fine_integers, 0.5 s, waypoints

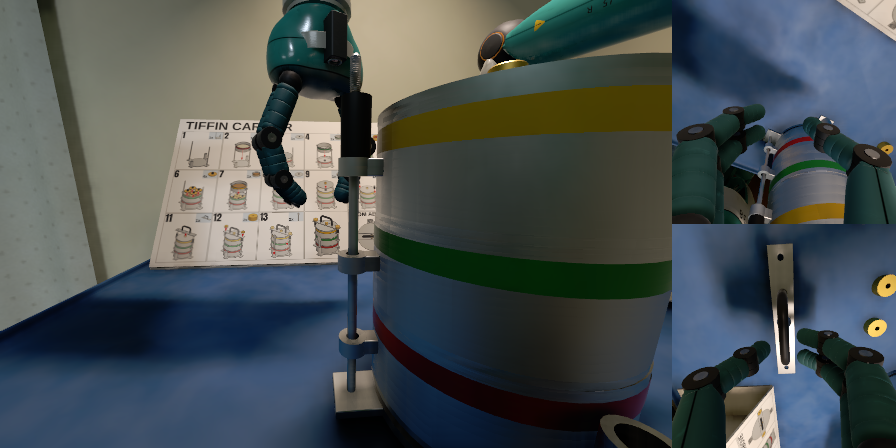R 636 -99 98, 0 0 -100, -93 -36 0, 25, tips 0 -22 145, 12 20 146, -12 20 147. L 421 113 143, 0 0 -100, 70 -71 0, 36, tips 0 27 146, 12 -26 147, -12 -26 147. Base. Head 16 11. Camera 190 26 152, 94 28 -18, 28 -96 0
63616,-9897,9797,25887,-17782,6,2505,0,-2186,14518,1152,2021,14636,-1151,2037,14674,42058,11262,14254,-29007,-11957,-2,3585,0,2712,14563,1152,-2585,14662,-1152,-2582,14686,0,0,0,2870,1835

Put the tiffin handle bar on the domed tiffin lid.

63614,-9842,7324,25907,-17791,6,2489,0,-2108,14516,1152,2030,14631,-1151,2046,14669,42056,11248,14279,-29008,-11956,-7,3606,0,2679,14557,1152,-2595,14656,-1151,-2591,14680,-3,2,0,2861,1835
